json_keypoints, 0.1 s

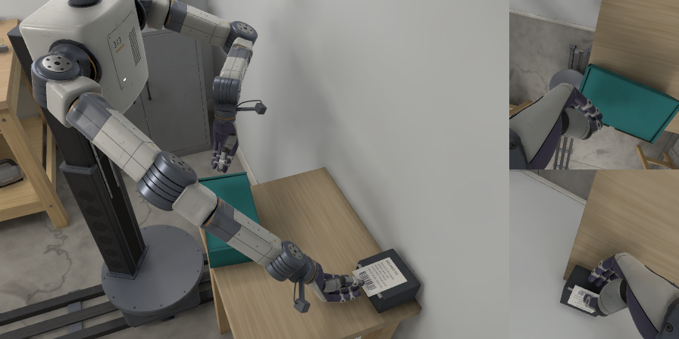R 794 -362 73, 96 26 -9, -9 -2 -100, 25, tips 15 27 124, 21 66 125, 4 67 125, -12 67 122, -28 70 109. L 396 -100 172, -12 -80 -59, -9 -58 81, 0, tips 15 -38 125, 21 -51 126, 4 -50 125, -12 -51 122, -28 -77 109. Base. Camera 638 -912 989, -13 70 -70, 98 18 0
{"right": {"points": [678.3, -393.0, 83.7, 795.6, -361.3, 95.2, 791.7, -362.3, 50.8], "thumb": [15.0, 27.0, 124.1], "index": [21.4, 66.5, 125.4], "middle": [3.7, 66.8, 125.1], "ring": [-12.4, 67.3, 121.8], "little": [-27.7, 69.5, 109.4]}, "left": {"points": [411.0, -3.8, 243.1, 395.6, -105.5, 180.5, 397.4, -93.8, 164.4], "thumb": [15.2, -38.0, 124.6], "index": [21.0, -50.5, 125.7], "middle": [4.5, -50.4, 125.1], "ring": [-12.3, -50.7, 121.6], "little": [-27.9, -76.7, 109.3]}, "base": [0.0, 0.0, 0.000]}

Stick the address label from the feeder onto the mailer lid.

{"right": {"points": [689.1, -385.7, 83.8, 806.5, -354.3, 95.1, 802.6, -355.3, 50.9], "thumb": [14.9, 27.2, 124.1], "index": [21.3, 66.4, 125.4], "middle": [3.7, 66.9, 125.1], "ring": [-12.3, 67.8, 121.9], "little": [-28.0, 68.8, 109.3]}, "left": {"points": [410.8, -3.6, 243.2, 395.4, -105.3, 180.6, 397.2, -93.7, 164.4], "thumb": [15.2, -43.0, 124.6], "index": [20.9, -50.2, 125.9], "middle": [4.4, -50.3, 125.1], "ring": [-12.4, -50.5, 121.9], "little": [-27.9, -71.7, 109.3]}}
